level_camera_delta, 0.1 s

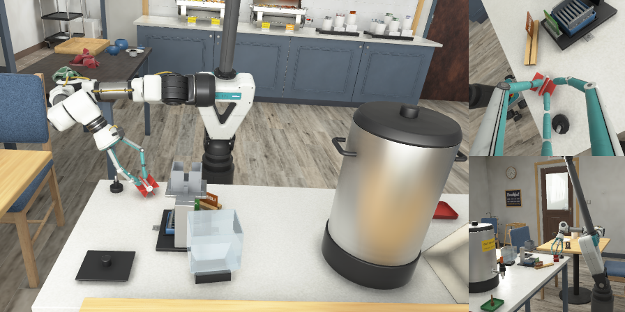R -259 636 1063, 58 82 -3, -73 50 -47, 27, tips 0 -16 199, 19 11 200, -19 11 199. Base. Camera 700, 3 45 89, 100 -8 0

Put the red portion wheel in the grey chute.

R504507502500500500500i501500499m500500500 B500500500
